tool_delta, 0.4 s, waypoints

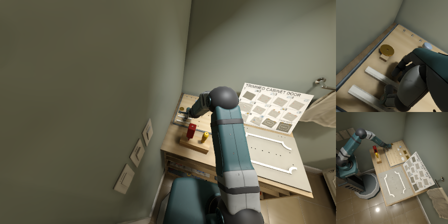R 134 815 597, -27 96 0, 31 9 95, 12, tips 17 28 106, 18 66 108, 6 44 74. Base. Camera 837, 0 78 62, 100 0 0

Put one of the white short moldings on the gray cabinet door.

R499500506500500500501t500500500i500500500m500500500 B500500500
